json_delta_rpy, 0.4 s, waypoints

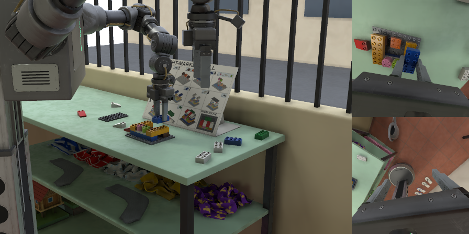R 458 -292 364, 0 0 -100, 0 -100 0, 110. L 395 324 93, 0 -1 -100, 64 -77 1, 31. Base. Camera 301 -1313 560, 9 96 -27, 100 -9 0

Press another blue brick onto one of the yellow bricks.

{"right": {"position": {"x": 0.9, "y": -0.5, "z": -0.6}}, "left": {"position": {"x": -0.2, "y": 4.8, "z": -9.9}, "rotation": {"roll": 0.5, "pitch": 0.1, "yaw": -0.6}, "grip": 0.00}, "base": {"forward": -0.1, "left": 0.0, "turn_left": 0.0}}
